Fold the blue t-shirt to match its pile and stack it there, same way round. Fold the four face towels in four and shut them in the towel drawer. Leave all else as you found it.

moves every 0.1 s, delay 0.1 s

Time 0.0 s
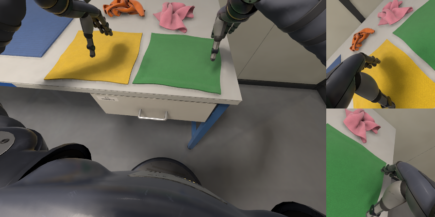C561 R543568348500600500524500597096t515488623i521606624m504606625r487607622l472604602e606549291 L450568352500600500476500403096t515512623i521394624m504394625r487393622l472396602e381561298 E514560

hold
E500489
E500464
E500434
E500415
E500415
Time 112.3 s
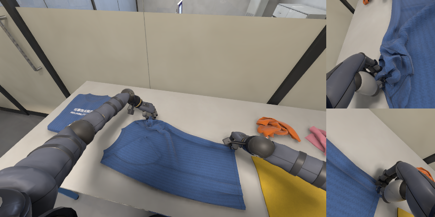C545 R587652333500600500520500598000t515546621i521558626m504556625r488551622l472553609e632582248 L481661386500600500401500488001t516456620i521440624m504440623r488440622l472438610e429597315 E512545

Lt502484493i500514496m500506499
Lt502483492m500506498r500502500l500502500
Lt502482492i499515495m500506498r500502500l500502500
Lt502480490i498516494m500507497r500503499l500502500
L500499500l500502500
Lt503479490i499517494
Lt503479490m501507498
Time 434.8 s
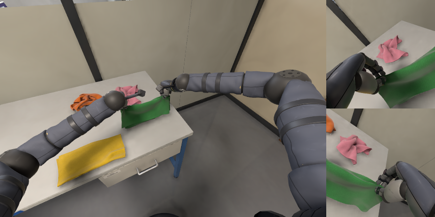C545 R502620395485598514461481590002t516543623i521561626m504559626r488552622l473554610e583553323 L452620373500598521540519410000t517454621i521438626m505440625r487446622l472443610e403590285 E490545

R489497524 L490497524
R490499524500500500500i499479492e473501505 L489499524i499520492
R490499524 L490499523
R491499521 L491499520
R493500517 L492500517
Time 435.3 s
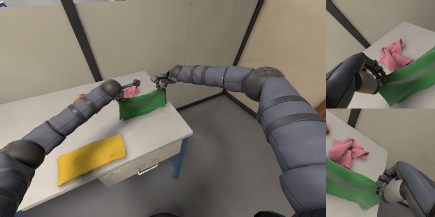C545 R496618408485598513460482590002t516542623i520561626m504559625r488552622l473554610e569554326 L446618386501598519540518410000t517454622i522438626m505440625r487446622l472443610e407587290 E490545

R495499513 L495499513
R496500508 L496499508
R498500504 L498500504
hold
hold
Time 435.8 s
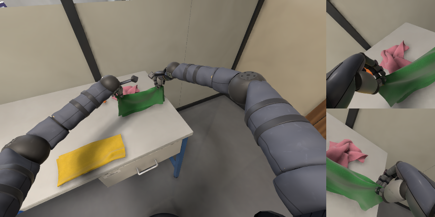C545 R493618414485598513460482590002t516542623i519561626m504559625r488552622l473554610e561557327 L443618393501598520540518410000t518454622i522438626m505440625r487446622l472443610e409585292 E490545

hold
hold
hold
hold
hold
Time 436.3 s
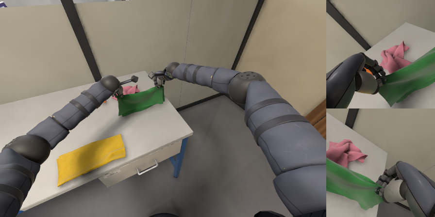C545 R493618414485598513460482590002t516542623i519561626m504559625r488552622l473554610e561557327 L443618393501598520540518410000t518454622i522438626m505440625r487446622l472443610e409585292 E490545

hold
hold
hold
hold
hold
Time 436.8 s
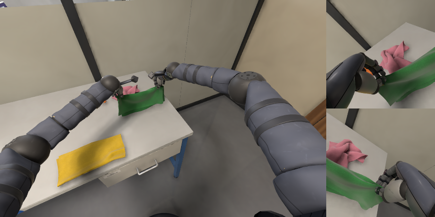C545 R493618414485598513460482590002t516542623i519561626m504559625r488552622l473554610e561557327 L443618393501598520540518410000t518454622i522438626m505440625r487446622l472443610e409585292 E490545

hold
hold
hold
hold
hold
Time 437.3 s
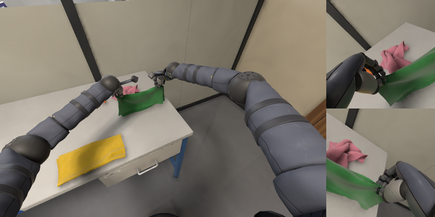C545 R493618414485598513460482590002t516542623i519561626m504559625r488552622l473554610e561557327 L443618393501598520540518410000t518454622i522438626m505440625r487446622l472443610e409585292 E490545

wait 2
R502499496499500500500 L502499495
R504498491 L504498490499500500500
R507497485 L507498484
R509497479499500500500 L509497479499500499500e491502494
R512498473498500499500e526485496 L511497474e489502493
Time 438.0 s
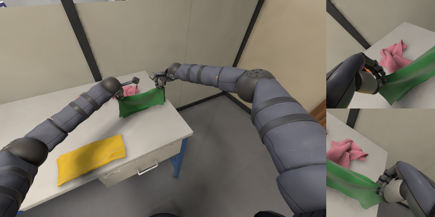C545 R495618409485598512460483590002t516542623i519561626m504559625r488552622l473554610e566555326 L446618387501598519540517410000t518454622i522438626m505440625r487446622l472443610e408586291 E490545

R513497469 L513498470498500499500
R514498468498500499500 L513499468
R514499468 L514498468498500499500
R514499468498500499500 L514498469
R514499468e525492490 L514499468498500500500
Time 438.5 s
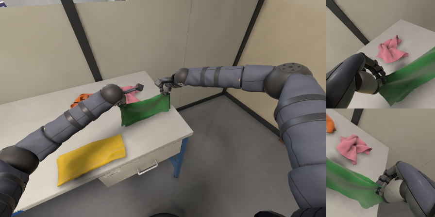C545 R503616393487599510460485591002t516542623i519561626m504559625r488552622l473554610e582549323 L453616371503599517540514410000t518455622i522438626m505440625r487446622l472443610e403589286 E490545

R514499468498500499500 L514500468497500500500e496503495
R513499468497500499500 L514500468497500499500e497503496
R513500467 L514500468e499505496
R514501468498500499500 L514500468498500499500e500506496
R514501468497500499500 L514500469498500499500
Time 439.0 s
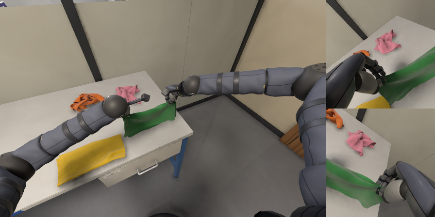C545 R510616375488599507461488591002t516542623i519560626m504559625r488552622l473554610e595547317 L460616353504599514540511409000t518455622i522438626m505440625r487446622l472443610e401592283 E490545

R514501468 L514501469497500500500
R514501468498499499500 L514502468
R514502468498500499500 L514502468498500499500
R513503469498500499500t503528486 L514503469498500499500
R513504469497500499500e516500487 L514503469497500499500e506506500
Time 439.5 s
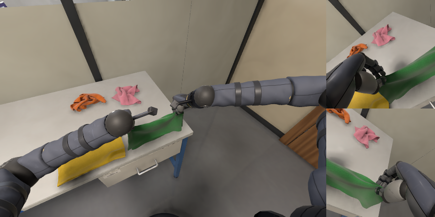C545 R518617357489599504460492591002t516542623i519560626m504559625r488552622l473554610e606547310 L468617336505599511541508409000t518455622i522438626m505440625r487446622l472443610e403597281 E490545

R513506469496500499500e515501487 L514506469497500499500
R513508471497500498500e514503488 L513508471497500499500
R510513477497500498500e507506493 L510513478496500499500
R506517485497500499500e504505497 L506516486497501499500
R503516492497500499500 L503516492497501499500
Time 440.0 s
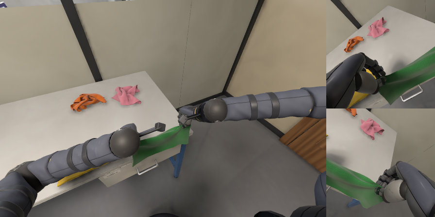C545 R524622342492600499460498592003t515542623i519560626m504559625r488552622l473554610e614549304 L475622321507600506541502409000t518455622i522438626m505440625r487446622l472443610e406601280 E490545

R501512496 L502512495498500499500
R501507498 L501506498
hold
L500500499
hold
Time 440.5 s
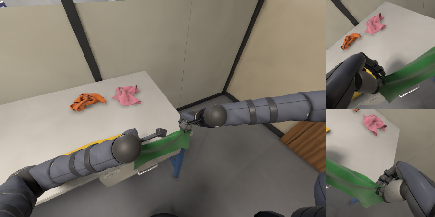C545 R525626340492600497460500592003t515542623i519560626m504559625r488552622l473554610e614551304 L476626319508600504540500408000t518455622i522438626m505440625r487446622l472443610e407604278 E490545

hold
R498501502499500500500 L499501503
R497502505 L497502506499500500500
R496503509499500499500 L496503509498500499500
R495504512498500499500 L495504512
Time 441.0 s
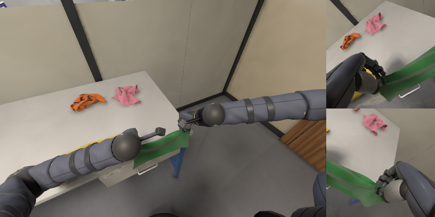C545 R524627342492600496460501592003t515542623i519560626m504559625r488552622l473554610e613551305 L475627320508600503540499408000t518455622i522438626m505440625r487446622l472443610e406604278 E490545

R493505515497500499500 L493506515498500499500
R492506517497500499500 L492507517497500499500
R492507519498500499500 L491507519497500499500
R492507519498500499500i501479492 L492506519498500499500
R492506518498500499500e483496512 L492506518498500498500
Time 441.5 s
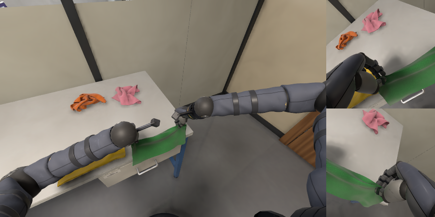C545 R521631351495599491460506592003t516542623i519560626m504558625r488552622l473554610e606551310 L471631329510599498540494409000t517455622i522438626m505440625r487446622l472443610e404603277 E490545

R492506519498500499500e484496511 L492506518497500498500
R492506519497500499500t502529485m501490496l500499500 L491506518
R492507518497500499500 L492506518498500499500
R492506518498500499500 L492507519497500499500e498494503
R492508518497500498500r500499500 L492508518497500499500
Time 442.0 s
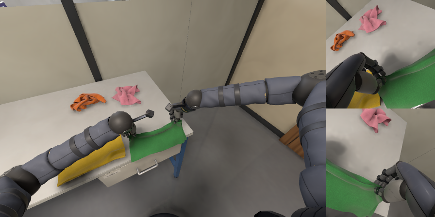C545 R516634361497599486460512591002t518541624i524559626m504558626r488552622l473553610e597551316 L467634339513599493540488409000t517455622i522438626m505440625r487446622l472443610e403601278 E490545

R492508518497500498500 L492508517497499498500
R492509517497500499500 L492509517497500498500
R493510517497500499500 L492510517497500498500
R494511517496500498500 L493511517496500498500
R493511517496500498500t502530485 L493511517496500498500
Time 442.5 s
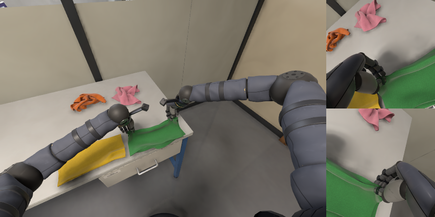C545 R512639370500598479461519590002t518541624i524559626m504558626r488551622l473553610e587554321 L462640349516598486540481410000t517455622i522439626m505440625r487446622l472443610e404600279 E490545

R493512517496500498500 L493511517496500499500
R493511517496500498500 L492511516496500498500
R493512517496500498500 L492511516496500498500
R493512517495500498500 L493512516495500498500
R493511516495500497500 L493512516495500498500
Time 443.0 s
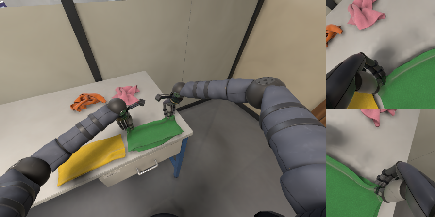C545 R508646379504596471462528588002t517541624i524558626m504558626r488551622l473553610e575560325 L458646358519595477538471412000t517455622i522439626m505441625r487446622l472443610e407599283 E490545

R494510514496500497500 L494510515496500498500
R495508512496500498500 L494508512496499498500
R496506509497500499500 L496506508497499498500
R498504505498500499500 L497504505498500499500
R499502502m500490496 L499502503
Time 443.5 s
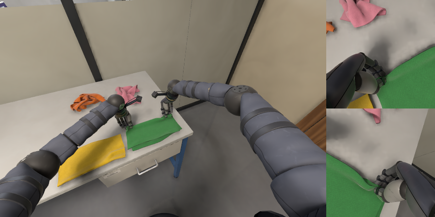C545 R506651386507593463463537585002t517540624i524558626m504558625r488551622l473553610e561568326 L456651364523592470538463415001t517455622i522439626m505441625r487446622l472443610e413598287 E490545

L500500501
hold
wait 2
L499500501501500501500t500484493i499515495m500506498r500498500l500499500
L499500501502500501500t499500499i499506498m500501499r500495500l500495500
L499499501502500501500t498512502i499500499m499498500r500492500l500494500
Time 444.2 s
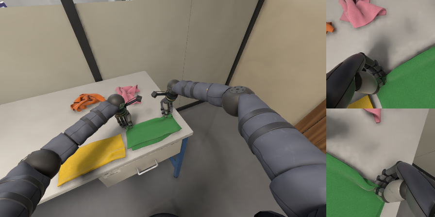C545 R506651386507592463463537585002t517540624i524558626m504557626r488551622l473553610e560569326 L455651365523593470537463415001t517455622i522439626m505441625r487445622l472443610e413598287 E490545

L499499501502499501500t497517502i499496500m500494500r500492500l501494500
Li500496500m500496500r500495500l500495500
L500500500501500500500t499511501i500492500m500493500r500493500l500492500
L500500500502500501500t500504500i500496500m500497500r500496500l500494500
R500500500 L500500501502500501500t500506500i500493500m500493500r500492500l500492500
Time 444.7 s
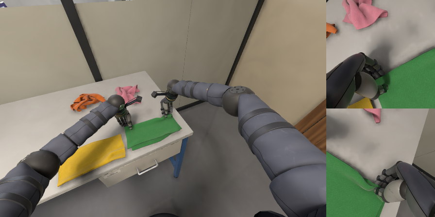C545 R506651386507592463463537585002t517540624i524558626m504557626r488551622l473553610e560569326 L455651365522594473538467414023t515473624i521435625m504435625r487435622l473434610e412598287 E490545

L499500501502500501500
hold
L500500500
hold
hold
L499498503501500501500
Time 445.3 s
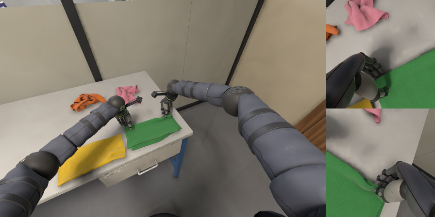C545 R506651386507592463463537585002t517540624i524558626m504557626r488551622l473553610e560569326 L455651366520595476539469413036t514479624i521428625m504428625r487427622l473426610e412598286 E490545

L498495505503500502500
L498490504505500504500e495495501
L499486501506501505500e492494500
L502480494506501504500
L505479486505500503500
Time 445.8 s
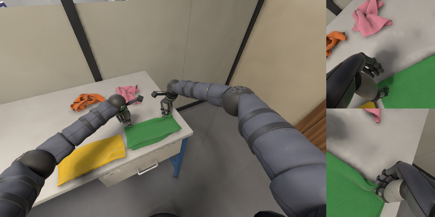C545 R506651386507592463463537585002t517540624i524558626m504557626r488551622l473553610e560569326 L454646367514598483540479411036t514479624i521428625m504428625r487427622l473426610e410596287 E490545

L507487479503500503500
L508497473501500502500
L509502471501500502500
L509503472
L509504472
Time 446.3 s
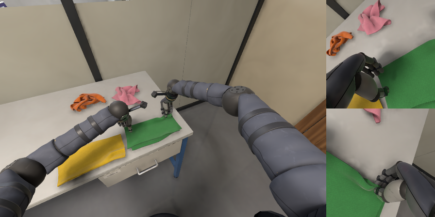C545 R506651386507592463463537585002t517540624i524558626m504557626r488551622l473553610e560569326 L458642354510599489541486410036t514479624i521428625m504428625r487427622l473426610e405598282 E490545

L509505472500500501500e493505490
L509506472
L509507473
L507511478
L505513485
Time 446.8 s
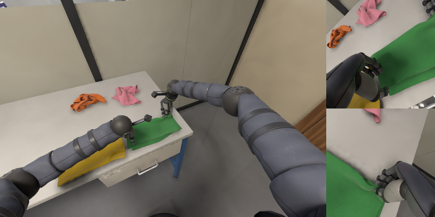C545 R506651386507592463463537585002t517540624i524558626m504557626r488551622l473553610e560569326 L463645339509599489541486410036t514479624i521428625m504428625r487427622l473426610e402603276 E490545

L504511491
L503509494500501500500
L502505497
hold
hold
